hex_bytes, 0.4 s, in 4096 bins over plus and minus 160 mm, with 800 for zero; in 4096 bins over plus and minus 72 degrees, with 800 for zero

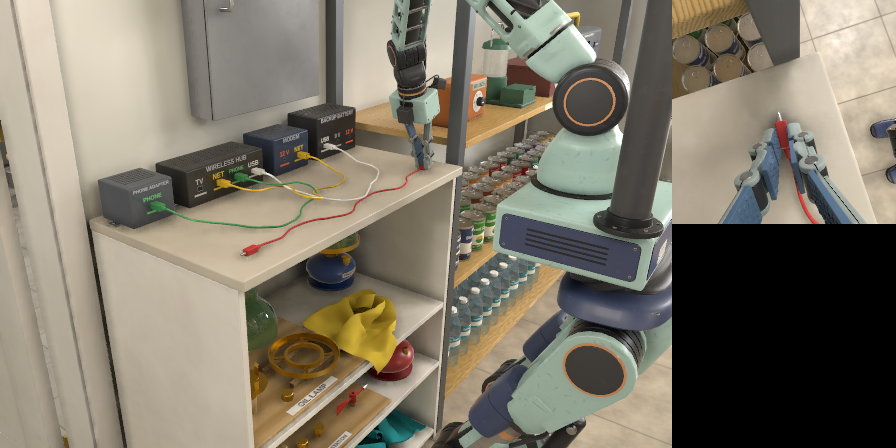R 211 439 1448, 22 94 26, 77 0 -64, 11. Base. Camera 1315, 0 39 92, 100 0 0

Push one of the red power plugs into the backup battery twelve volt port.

8877CF6C781D8017B0FFF800800800
